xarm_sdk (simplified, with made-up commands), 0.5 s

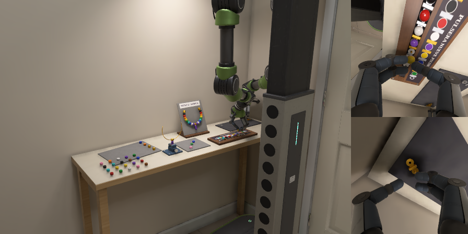R 451 -420 832, 3 4 -100, -63 77 1, 21, tips 0 -20 129, 12 18 131, -12 18 130. L 258 -117 847, -4 -13 -99, 99 10 -5, 5, tips 0 12 129, 12 -11 130, -12 -9 130. Base. Camera -921 1343 1487, 74 -61 -29, -63 -77 -1
right.set_servo_cartesian([451.2, -420.3, 832.4, 179.2, 2.9, -140.7])
right.set_gripper_position(140)
right.move_thumb(0.0, -19.8, 129.3)
right.move_index(11.5, 18.1, 131.1)
right.move_middle(-11.5, 18.0, 130.5)
left.set_servo_cartesian([257.8, -116.7, 847.2, -177.0, 7.4, 96.4])
left.set_gripper_position(33)
left.move_thumb(0.0, 11.9, 129.4)
left.move_index(11.5, -11.3, 130.3)
left.move_middle(-11.5, -9.1, 129.5)
base.move(0.0, 0.0, 0.0)

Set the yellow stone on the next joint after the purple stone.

right.set_servo_cartesian([449.3, -406.2, 854.8, 178.3, 2.7, -145.9])
right.set_gripper_position(142)
right.move_thumb(0.0, -19.9, 129.3)
right.move_index(11.5, 17.9, 131.1)
right.move_middle(-11.5, 18.3, 130.6)
left.set_servo_cartesian([257.7, -116.5, 839.0, -177.0, 7.4, 96.4])
left.set_gripper_position(11)
left.move_thumb(0.0, 9.9, 128.4)
left.move_index(11.5, -8.3, 128.5)
left.move_middle(-11.5, -9.3, 129.4)
